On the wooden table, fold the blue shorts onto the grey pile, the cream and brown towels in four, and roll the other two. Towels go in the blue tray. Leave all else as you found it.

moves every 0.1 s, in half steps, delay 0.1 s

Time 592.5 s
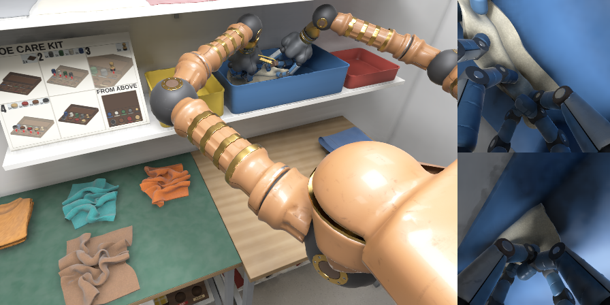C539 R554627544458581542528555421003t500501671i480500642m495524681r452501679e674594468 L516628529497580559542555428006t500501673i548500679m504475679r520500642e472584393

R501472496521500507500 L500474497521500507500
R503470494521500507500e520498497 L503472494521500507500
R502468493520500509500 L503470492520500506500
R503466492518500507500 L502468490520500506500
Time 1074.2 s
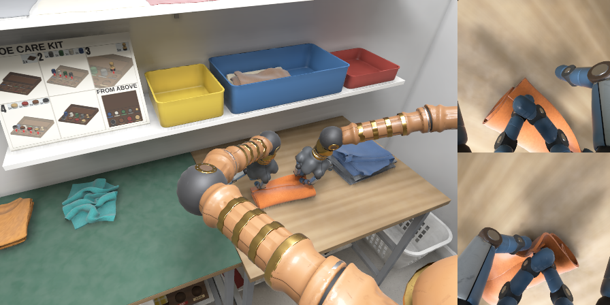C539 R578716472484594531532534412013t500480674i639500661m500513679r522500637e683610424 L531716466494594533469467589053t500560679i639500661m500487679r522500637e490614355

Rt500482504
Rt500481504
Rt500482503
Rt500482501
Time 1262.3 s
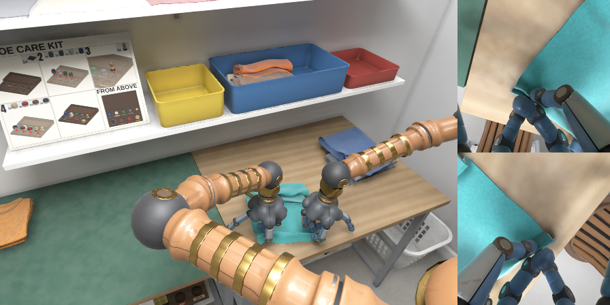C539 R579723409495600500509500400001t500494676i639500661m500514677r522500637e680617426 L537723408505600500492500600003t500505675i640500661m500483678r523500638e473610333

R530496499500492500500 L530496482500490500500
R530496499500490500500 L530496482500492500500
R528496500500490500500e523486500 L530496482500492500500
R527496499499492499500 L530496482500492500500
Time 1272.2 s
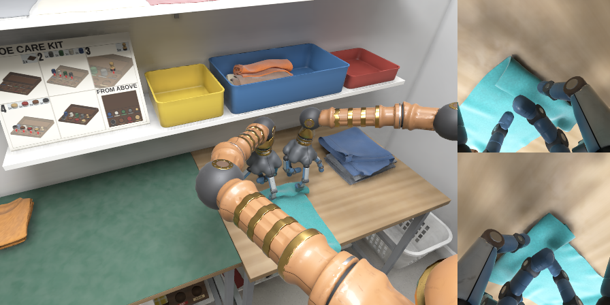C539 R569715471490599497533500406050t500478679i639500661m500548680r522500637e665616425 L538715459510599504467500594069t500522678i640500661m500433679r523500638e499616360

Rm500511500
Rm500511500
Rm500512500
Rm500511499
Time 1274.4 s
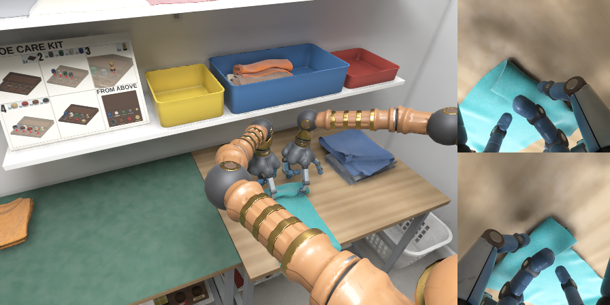C539 R569719472492599492533496406074t500478679i639500661m500572679r522500637e661620424 L539719460511599499467505594074t500522678i640500661m500429679r523500638e504620363

R501526496 L500524497
R501522499 L500522497
R501512499 L500514497500500500500
hold
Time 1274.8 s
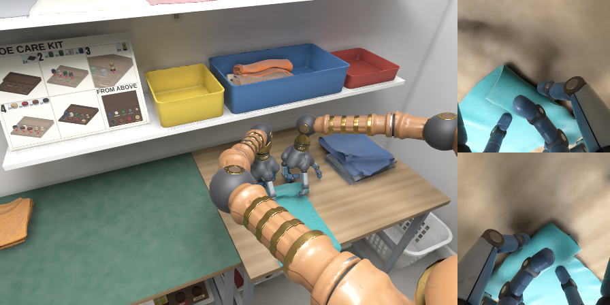C539 R569725471491599492533495406074t500478679i639500661m500572679r522500637e660623423 L539725460511599499467505594074t500522679i640500661m500429679r523500638e506623364

hold
hold
hold
hold
Lm500513500
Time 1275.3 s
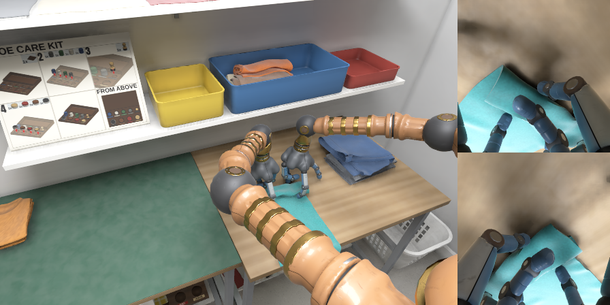C539 R569725471491599492533495406074t500478679i639500661m500572679r522500637e660624423 L539725460512599498467505594074t500522679i640500661m500429679r523500638e506624364

hold
Lm500513500
Lm500511500
hold
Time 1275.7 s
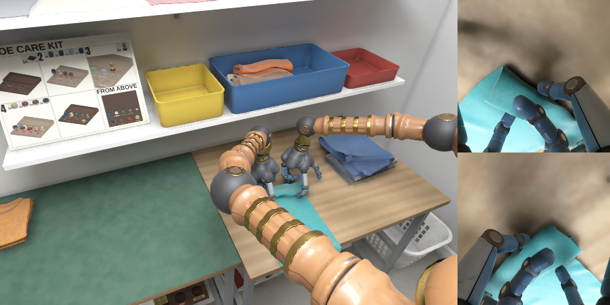C539 R569725471491599492533495406074t500478679i639500661m500572679r522500637e660624423 L539726460512599498467505594061t500522679i640500661m500442679r523500638e506624364

hold
hold
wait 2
Rm500487500
hold
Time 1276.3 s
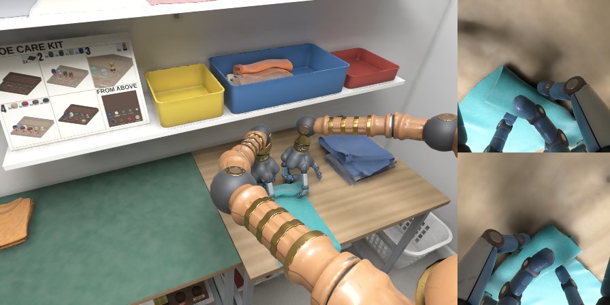C539 R569725471491599492533495406074t500478679i639500661m500572679r522500637e660624423 L539726460512599498467505594055t500522679i640500661m500448679r523500638e506624364

Rm500488500
Rm500489500
hold
hold
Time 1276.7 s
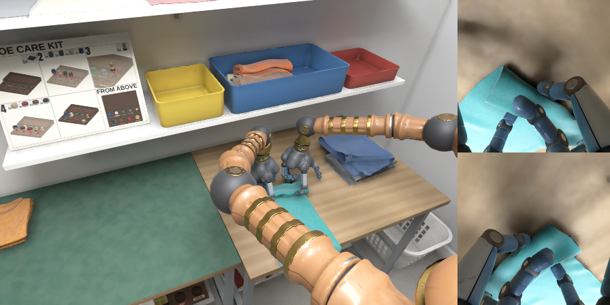C539 R569725471491599492533495406058t500478679i639500661m500556679r522500637e660624423 L539726460512599498467505594055t500522679i640500661m500448679r523500638e506624364

hold
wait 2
Lm500507502
hold
Lm500507502
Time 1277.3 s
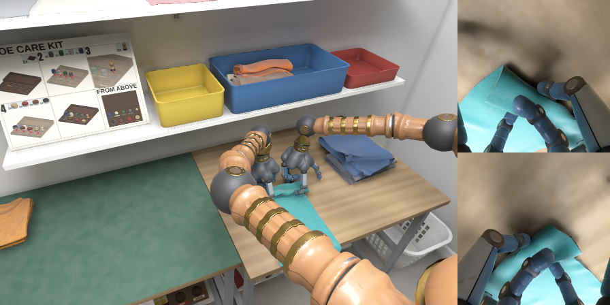C539 R569725471491599492533495406055t500478679i639500661m500553679r522500637e660624423 L539726460512599498467505594052t500522679i640500661m500450681r523500638e506624364

Lm500509501
Lm500510500
Lm500511499
Lm500512497
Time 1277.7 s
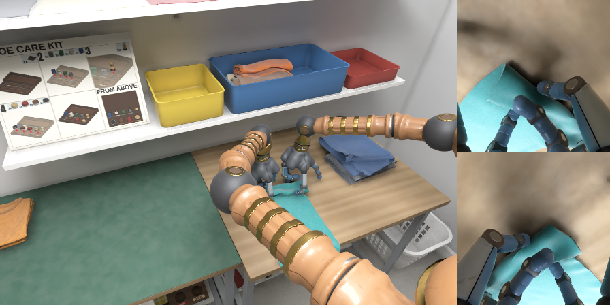C539 R569725471491599492533495406055t500478679i639500661m500553679r522500637e660624423 L539725460512599498467505594042t500522679i640500661m500460682r523500638e506624364

Lm500511497
hold
hold
Rm500493502
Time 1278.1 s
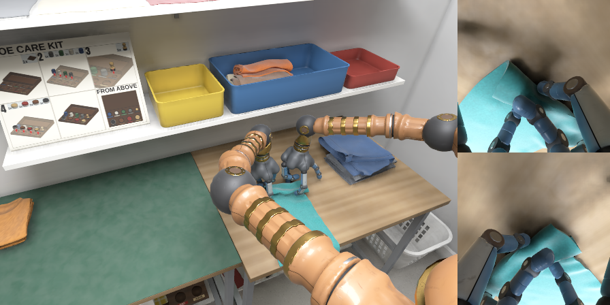C539 R569725471491599492533495406055t500478679i639500661m500553679r522500637e660624423 L539726460512599498467505594031t500522679i640500661m500471679r523500638e507624364

hold
Rm500493502
Rm500492501
Rm500491500
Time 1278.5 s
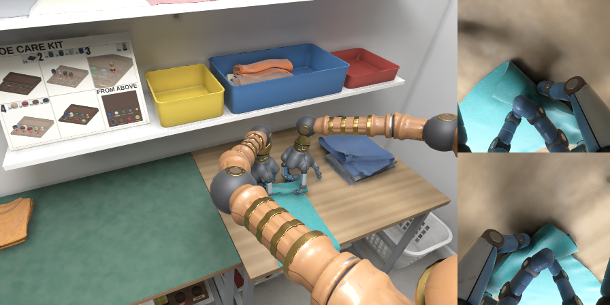C539 R569725471491599492533495406049t500478679i639500661m500547681r522500637e660624423 L539725460512599498467505594030t500522679i640500661m500472679r523500638e506624364

Rm500490499
Rm500489498
Rm500489498
Rm500490498
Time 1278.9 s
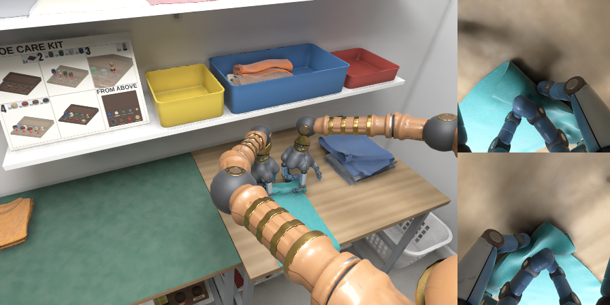C539 R569725471491599492533495406038t500478679i639500661m500536681r522500637e660624423 L539725460512599498467505594030t500522679i640500661m500472679r523500638e506624364

hold
hold
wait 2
L501496499
R501496499 L501494499
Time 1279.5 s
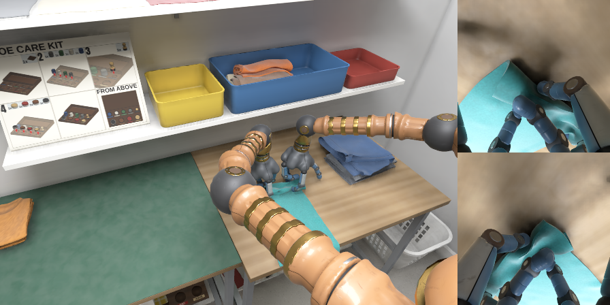C539 R569725471491599492533495406032t500478679i639500661m500529679r522500637e660624423 L539725460512599498467505594030t500522679i640500661m500472679r523500638e506624364

hold
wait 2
R500498497 Lm500507500
hold
Lm500507500
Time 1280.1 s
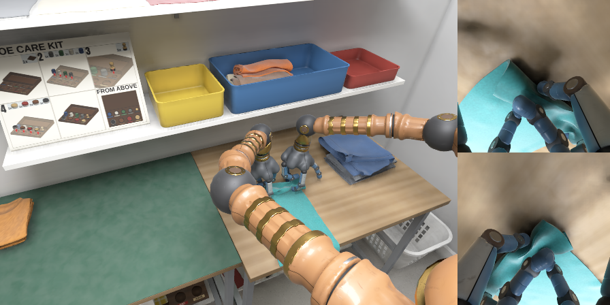C539 R569725472491599492533495406032t500478679i639500661m500529679r522500637e660624423 L539725461512599498467505594029t500522679i640500661m500473679r523500638e506624364

Lm500506500
hold
hold
hold
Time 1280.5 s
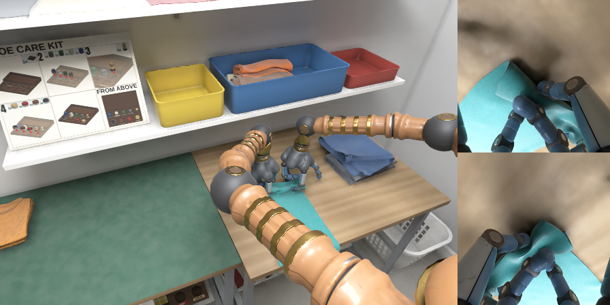C539 R569725471491599492533495406032t500478679i639500661m500529679r522500637e660624423 L539725461512599498467505594022t500522679i640500661m500481680r523500638e506624364

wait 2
Rm500493500
hold
Rm500493500
Rm501492499
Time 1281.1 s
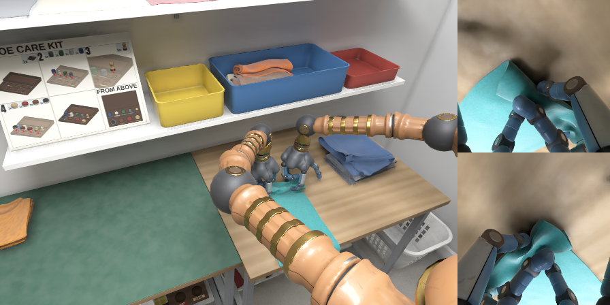C539 R569725471491599492533495406028t500478679i639500661m499526680r522500637e660624423 L539725461512599498467505594021t500522679i640500661m500482679r523500638e506624364

Rm501492498
hold
hold
hold
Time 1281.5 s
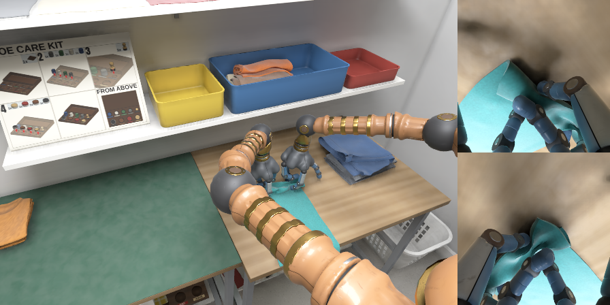C539 R569725471491599492533495406023t500477679i639500661m499520680r522500637e660624423 L539725461512599498467505594021t500522679i640500661m500482679r523500638e507624364

hold
Lm500493500
hold
Lm500493500
Lm500493500
Lm500493500
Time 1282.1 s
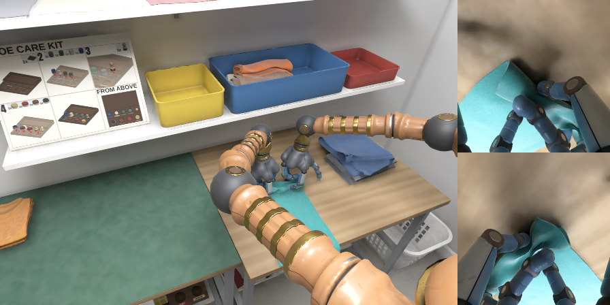C539 R569725471491599492533495406022t500477679i639500661m499520680r522500637e660624423 L539725461512599498467505594027t500522679i640500661m500476679r523500638e507624364

Lm500493500
Lm500493499
Lm500493500
hold
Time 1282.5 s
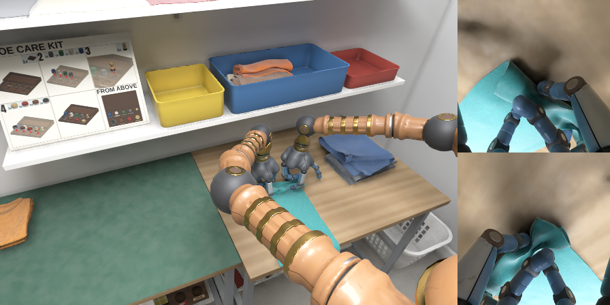C539 R569725471491599492533495406022t500477679i639500661m499520680r522500637e660624423 L539725461512599498467505594035t500522679i640500661m500468679r523500638e507624364

hold
Rm501507500
hold
Rm501507500
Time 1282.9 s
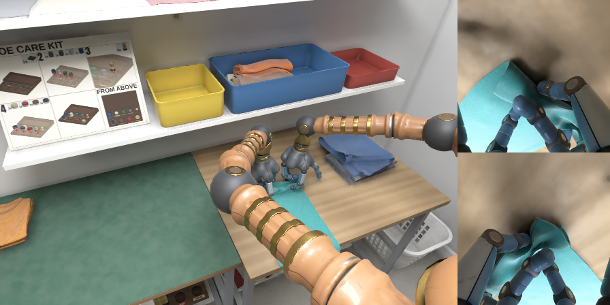C539 R569725471491599492533495406023t500477679i639500661m499521679r522500637e660624423 L539725461512599498467505594039t500522679i640500661m500463679r523500638e507624364

Rm500507500
Rm500507500
Rm500507499
Rm500507500
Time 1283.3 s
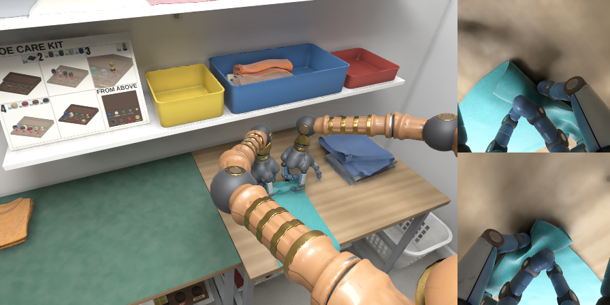C539 R569725472491599492533495406033t500478679i639500661m500530679r522500637e660624423 L539725461512599498467505594039t500522679i640500661m500463679r523500638e506624364

hold
hold
hold
hold
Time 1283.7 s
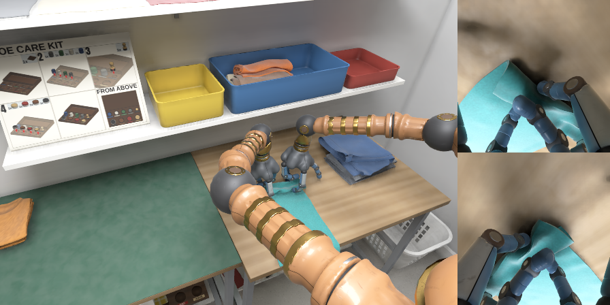C539 R569725472491599492533495406039t500478679i639500661m500536679r522500637e660624423 L539725461512599498467505594039t500522679i640500661m500463679r523500638e506624364

R501486501e486492500 L500486500501500501500e510492507
R499474504503500500500 L499474504504500501500e503484506
R499466501504500501500 L500466500504500501500
R503464494504500501500 L501464496504500501500
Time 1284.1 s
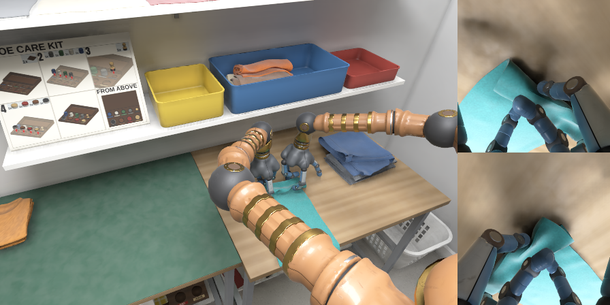C539 R568722472491599493533497406039t500478679i639500661m500537679r522500637e660621424 L538722461511599500467503594039t500522679i640500661m500463679r523500638e505621364

R504464493504500501500 L503464494504500501500
R502468493504500501500 L502468493504500501500
R501480496 L503480494
hold
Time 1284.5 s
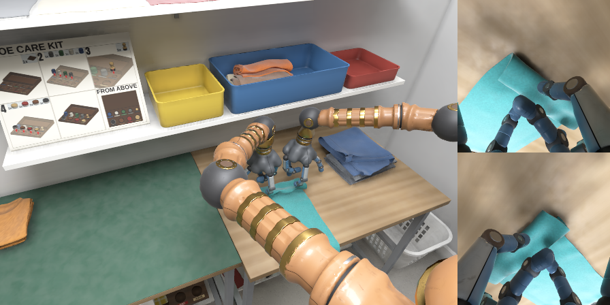C539 R569715472490599497533500406039t500478679i639500661m500537679r522500637e664616425 L539715461509599504467500594039t500522679i640500661m500463679r523500638e501617362

hold
hold
R510492473501500499500 L499492470
R520488449e528484506 L498488443500500503500e464486474
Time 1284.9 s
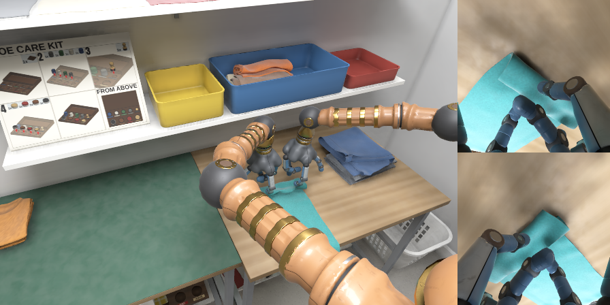C539 R569715471490599496533500406039t500478679i639500661m500537679r522500637e665616425 L539715460510599503467500594039t500522679i640500661m500463679r523500638e501616362

R522484442501500499500 L498484435e461482471
R522484442501500496500 L501484435499500501500e466484474
R523488444 L499488436497500503500
R522488445500498497500 L499488439497500503500
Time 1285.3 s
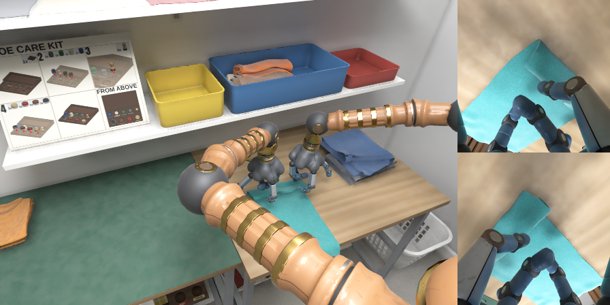C539 R574712458492600498533501406039t500478679i639500661m500537679r522500637e673611427 L538712446507600503467499594039t500522679i640500661m500463679r523500638e491612354

R523488447499500496500 L498488438497500503500
R523490444499500496500e516488502 L499490436497500503500e476486476
R523496438e518492502 L511496434e479488476
R525502431e521498499 L522502431e482498481
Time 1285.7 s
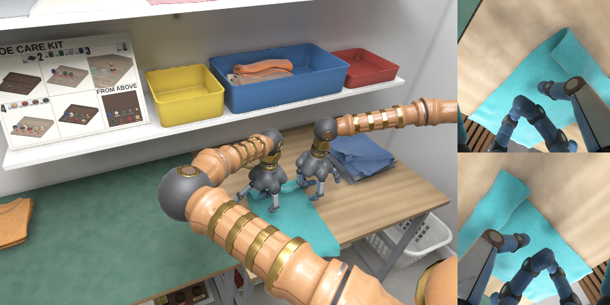C539 R579710446495600499533501406039t500478679i639500661m500537679r522500637e680608427 L538710432505600503467499594039t500522679i640500661m500463679r523500638e483608346

R525508428e521502499 L525508428e482504479
R525508428e521504499 L526508430e482506476
R526508430e518504499 L525508431e483506477
R526508430e516504499 L525508428e485504479
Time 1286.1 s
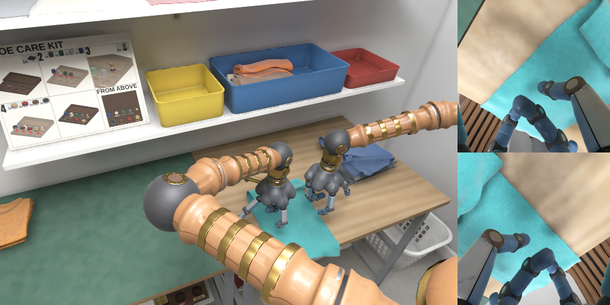C539 R584711431494600499533501406039t500478679i639500661m500537679r522500637e686606427 L544711416505600503467499594039t500522679i640500661m500463679r523500638e477606340

R525508428e513506499 L525508428e486504480
R525508431e513506499 L525508428e489504483
R525508431 L526508430e489506483
R523506432 L523506435e492508486
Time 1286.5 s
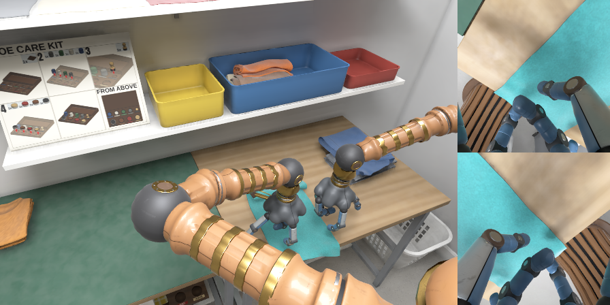C539 R590714415495600499533501406039t500478679i639500661m500537679r522500637e690606427 L549714401505600503467499594039t500522679i640500661m500463679r523500638e474606334

R515504458 L513504459e496504493
Le501502501
hold
hold
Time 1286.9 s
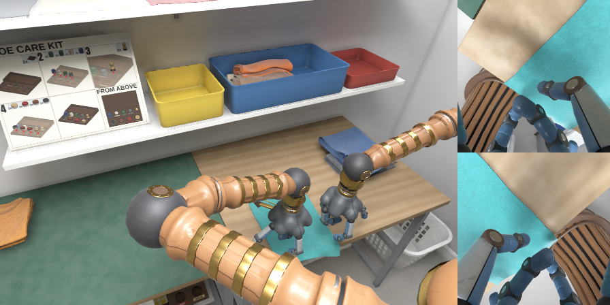C539 R592714408495600499533500406039t500478679i639500661m500537679r522500637e692607426 L552714394505600502467499594039t500522679i640500661m500463679r523500638e472606332

Lt500512500m500502500
hold
Lt500510500
hold
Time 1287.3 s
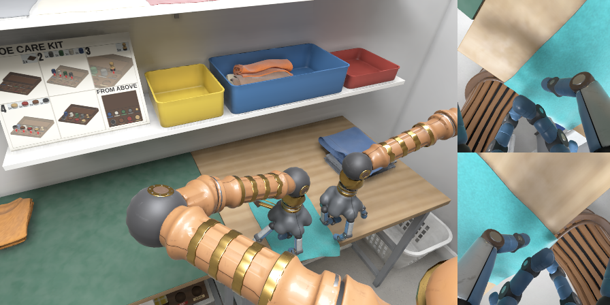C539 R592714408495600498533500406039t500478679i639500661m500537679r522500637e692607427 L552715394505600502467500594048t500532679i640500661m500465679r523500638e472606332

L501498499
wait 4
Rt500489499m500498499
hold
Rt500490500m500498500
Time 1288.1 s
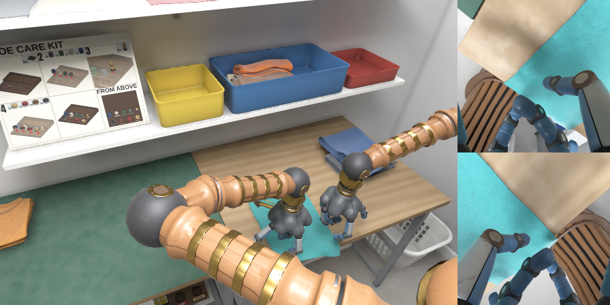C539 R592714408495600498533500406041t500476679i639500661m500536679r522500637e692607427 L552715394505600502467500594050t500534679i640500661m500465679r523500638e472606332

hold
hold
Rt500499500
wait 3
R501510499 L500510497
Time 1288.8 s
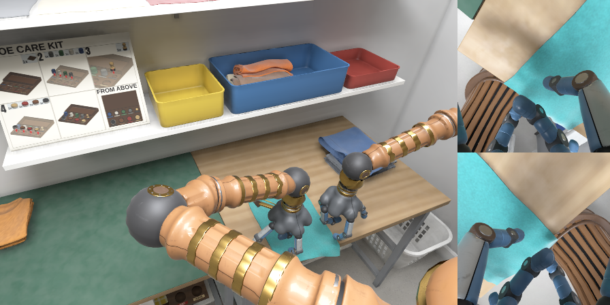C539 R592714408495600498533500406049t500465679i639500661m500535679r522500637e692607427 L552715394505600502467500594050t500534679i640500661m500465679r523500638e472606332

R499520499 L497520497
R497524500 L496524496
R497524500 L496524496
R499522499 L496522499
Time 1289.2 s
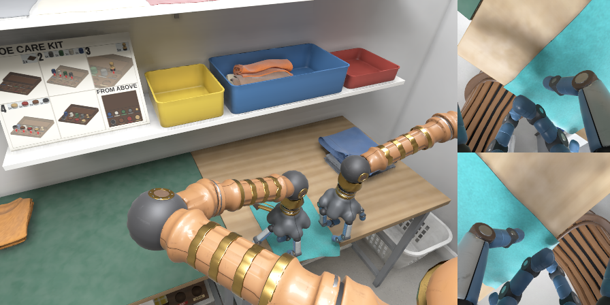C539 R592718408495600498533500406049t500465679i639500661m500535679r522500637e691610426 L551718393505600502467500594050t500534679i640500661m500465679r523500638e472609331

R499522499 L497522497
R497524500 L496524496
R497522500 L496522496
R500512500 L497512497
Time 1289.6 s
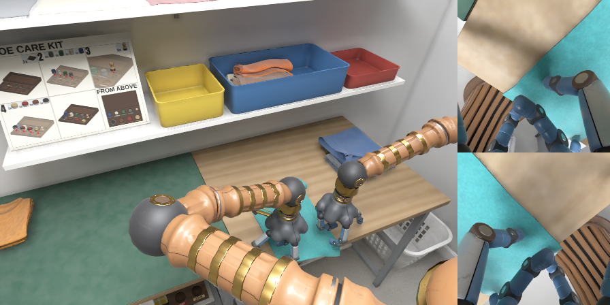C539 R591724408495600498533500406049t500465679i639500661m500535679r522500637e690614426 L550724393505600502467500594050t500534679i640500661m500465679r523500638e472613331

hold
hold
hold
R501500499 L501500499
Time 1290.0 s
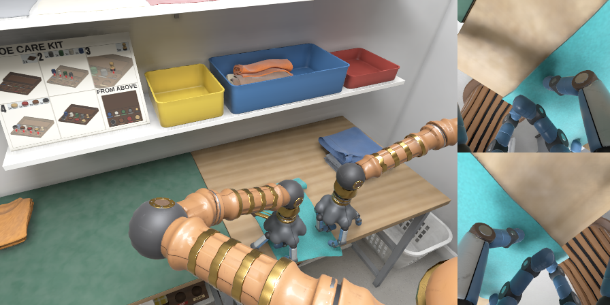C539 R591726409495600498533500406049t500465679i639500661m500534679r522500637e689615426 L549726393505600502467500594050t500534679i640500661m500465679r523500638e472614330

R501502499
L501500499
hold
hold
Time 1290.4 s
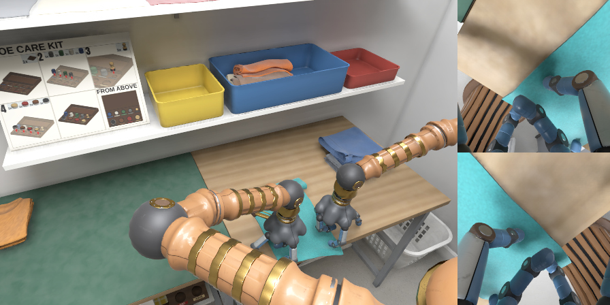C539 R591726409495600498533500406049t500465679i639500661m500534679r522500637e689615426 L549726393505600502467500594050t500534679i640500661m500465679r523500638e472614330

R501500499 L501502499
R501502499
hold
hold
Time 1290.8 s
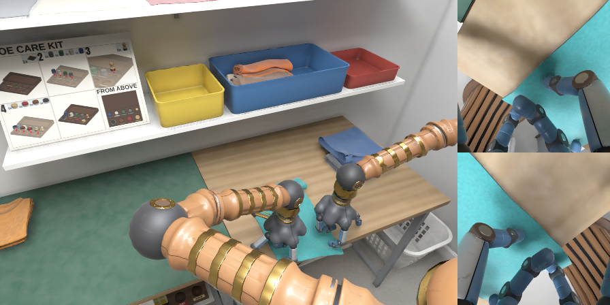C539 R591726409495600498533500406049t500465679i639500661m500534679r522500637e689615426 L549726393505600502467500594050t500534678i640500661m500465679r523500638e472614330

hold
R501502499 L501502499
L501504499
R501502499
hold
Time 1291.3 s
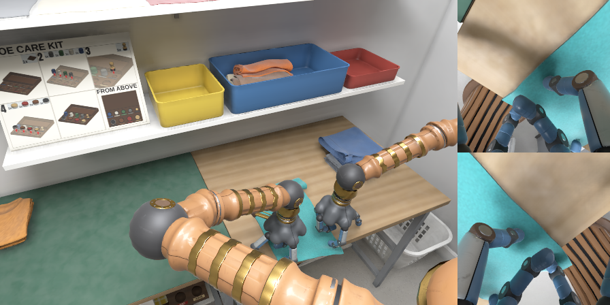C539 R591726409495600498533500406049t500465679i639500661m500534679r522500637e689615426 L549726393505600502467500594049t500534678i640500661m500465679r523500638e472614330

hold
Lt500489501m500507501
hold
Lt500490500m500507501
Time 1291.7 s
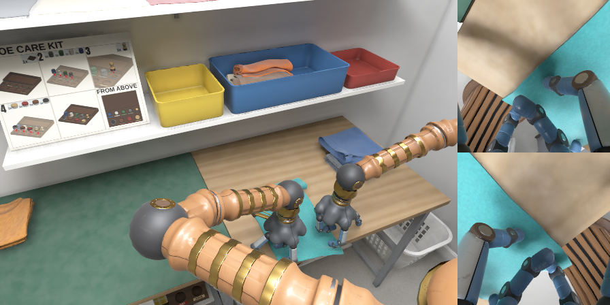C539 R591726409495600498533500406049t500465679i639500661m500534679r522500637e689615426 L549726393505600502467500594047t500532679i640500661m500466679r523500638e472614331

Lm500508500
hold
Lm500504499
hold
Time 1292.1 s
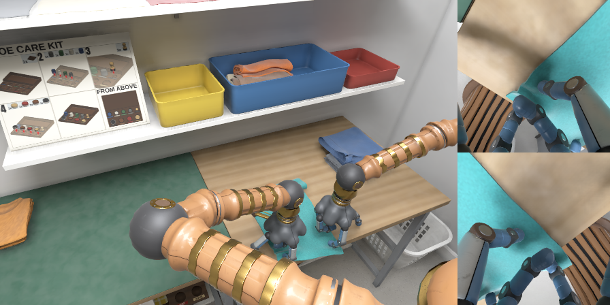C539 R591726409495600498533500406049t500465679i639500661m500534679r522500637e689615426 L549726393505600502467500594027t500523679i640500661m500476679r523500638e472614331

hold
hold
Rt500511501m500493501
hold
Rt500510500m500493500
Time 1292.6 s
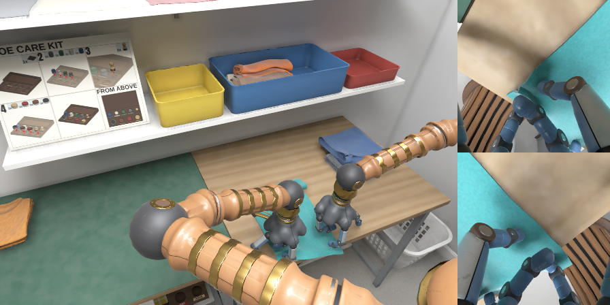C539 R591726409495600498533500406046t500467679i639500661m500533679r522500637e689615426 L549726393505600502467500594025t500522679i640500661m500478678r523500638e472614331

R501504499m500492499
hold
hold
hold
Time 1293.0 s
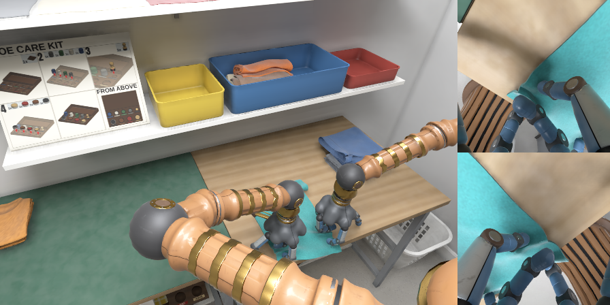C539 R591726409495600498533500406028t500477679i639500661m500524679r522500637e689615426 L549726393505600502467500594025t500522679i640500661m500478678r523500638e472614330

hold
hold
Lt500486497m500510497
hold
Rt500501500 Lt500485496m500510497
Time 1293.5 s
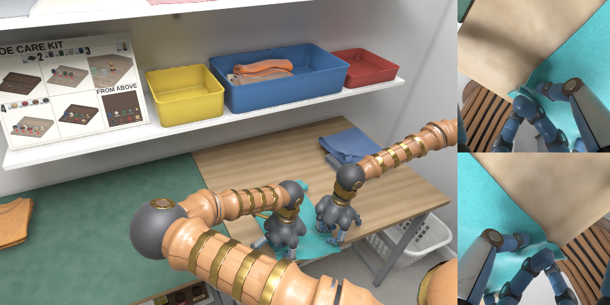C539 R591726409495600498533500406026t500477679i639500661m500523679r522500637e689615426 L549726393505600502467500594014t500516678i640500661m500482677r523500638e472614330

Lt500482492m500511495
Lm500512495
Lm500512494
Lt500489493
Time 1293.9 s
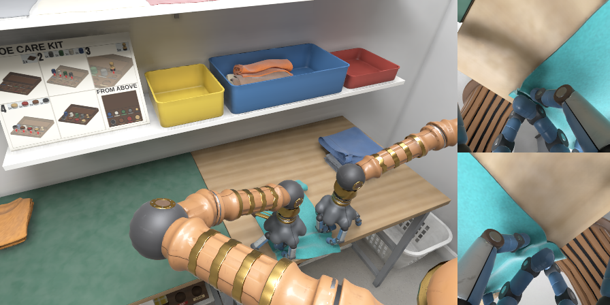C539 R591726409495600498533500406025t500478679i639500661m500523679r522500637e689615426 L549726393505600502467500594003t500505676i640500661m500483678r523500638e472614331

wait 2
Rt500515496m500490497
Rm500489496
Rt500515495m500489496
Rt500517492m500489495
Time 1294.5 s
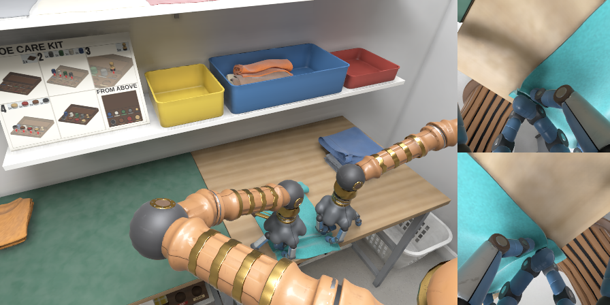C539 R591727409495600498533500406005t500490676i639500661m500515676r522500637e689615426 L549726393505600502467500594003t500505676i640500661m500483678r523500638e472614331

Rm500489495
hold
Rm500488494
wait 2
R499492504503500500500 L499494504501500501500
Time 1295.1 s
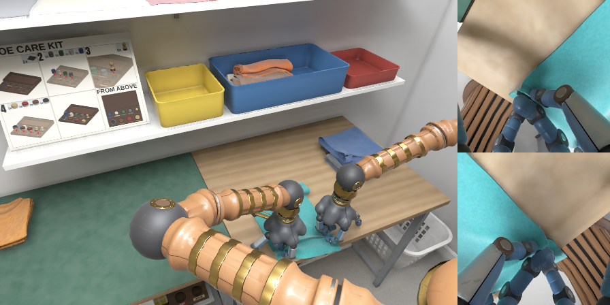C539 R591726409495600498533500406001t500495675i639500661m500516677r522500637e689615426 L549726393505600502467500594003t500505676i640500661m500483678r523500638e472614331

R498482510504500501500 L496484510504500501500
R498478513504500501500 L496480513504500501500
R497476514504500501500 L497476514506500503500
R496474518506500503500e497476503 L496472518506500503500
